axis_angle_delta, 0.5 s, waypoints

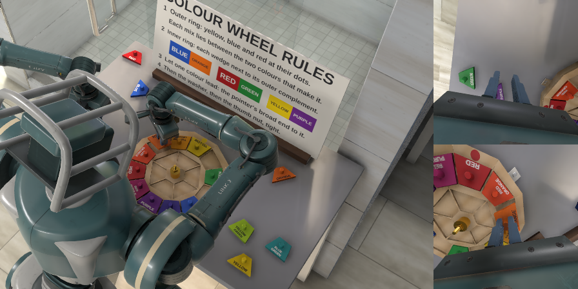R 393 65 65, 4 8 -100, 46 89 9, 12. L 334 268 60, 0 1 -100, 17 -99 0, 27. Base. Camera -296 -528 1401, 47 28 -83, 56 -83 4

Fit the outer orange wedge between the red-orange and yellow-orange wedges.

right position: 0.0 1.0 -1.1; rotation: 0.15 -0.06 -0.99 3.0; gripper: 0.8
left position: 0.0 0.0 0.0
base: 0.0 0.0 0.0
